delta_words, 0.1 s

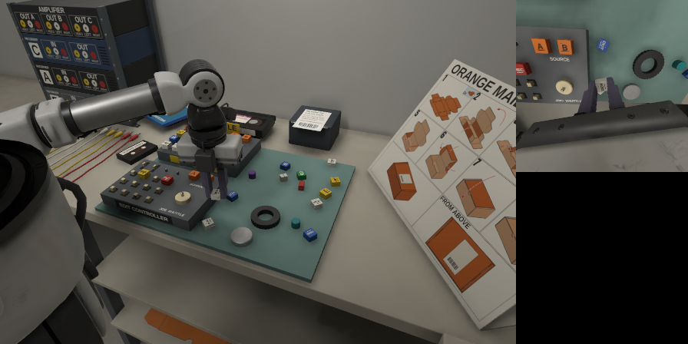R -100 417 538, 0 100 0, 99 0 -15, 19. Base. Camera 470, -2 57 82, 100 4 0

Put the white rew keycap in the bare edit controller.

R left 49 up 17 away 12 cw 22 close 19 B500500500
